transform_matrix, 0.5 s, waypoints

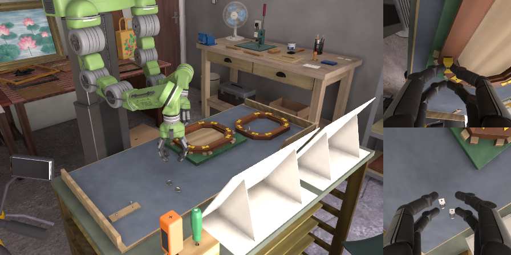R 556 -284 984, 0 0 -100, 86 52 0, 32, tips 19 -24 147, 18 23 146, -18 24 146, -18 -24 147. L 413 -44 959, 2 -34 -94, 100 5 0, 5, tips 19 12 146, 18 -9 146, -18 -5 145, -18 5 145. Base. Camera 1144 -1113 1633, -46 76 -46, 86 51 -2
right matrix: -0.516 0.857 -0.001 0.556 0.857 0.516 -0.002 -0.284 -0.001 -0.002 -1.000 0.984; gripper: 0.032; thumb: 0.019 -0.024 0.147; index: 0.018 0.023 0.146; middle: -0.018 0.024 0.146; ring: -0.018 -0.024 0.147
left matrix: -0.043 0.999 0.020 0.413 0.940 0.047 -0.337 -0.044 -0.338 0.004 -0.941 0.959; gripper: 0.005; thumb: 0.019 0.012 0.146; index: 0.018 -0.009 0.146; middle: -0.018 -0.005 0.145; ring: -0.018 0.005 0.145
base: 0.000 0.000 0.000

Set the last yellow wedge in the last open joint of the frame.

right index: 0.018 0.024 0.146; ring: -0.018 -0.024 0.146
left matrix: -0.030 0.999 0.017 0.412 0.938 0.034 -0.345 -0.044 -0.345 0.006 -0.939 0.953; gripper: 0.000; thumb: 0.019 -0.003 0.139; index: 0.017 0.013 0.135; middle: -0.018 0.013 0.135; ring: -0.018 -0.013 0.135
